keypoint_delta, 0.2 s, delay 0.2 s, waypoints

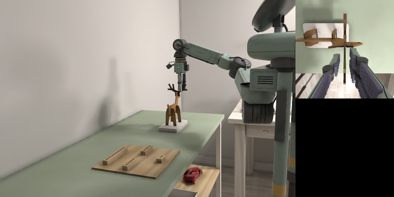R 183 233 1635, -1 100 0, 42 0 91, 20. Base. Camera 452, -1 17 98, 100 4 0

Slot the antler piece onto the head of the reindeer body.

R491457503484499459519499541 B500500500
